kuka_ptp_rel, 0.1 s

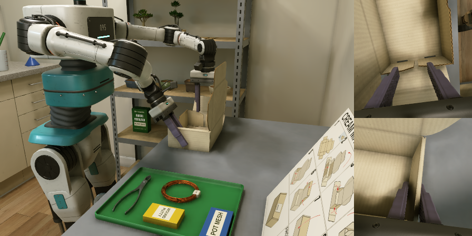R joints 81 14 -115 112 38 -83 119, 452 -44 27, 57 -7 -82, -13 -99 -1, 20. L joints 82 37 -91 90 83 -83 -46, 505 181 84, 2 -1 -100, -99 16 -2, 62. Torso joints 405. Base. Camera 626 -1027 454, -19 93 -32, 98 20 -1

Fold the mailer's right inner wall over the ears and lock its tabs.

R: PTP_REL {A1 0.10, A2 0.14, A3 0.00, A4 0.31, A5 0.12, A6 -0.36, A7 0.00}
R: GRIP(10.3)
L: PTP_REL {A1 0.01, A2 0.02, A3 0.00, A4 0.06, A5 -0.01, A6 0.00, A7 0.03}
L: GRIP(63.4)
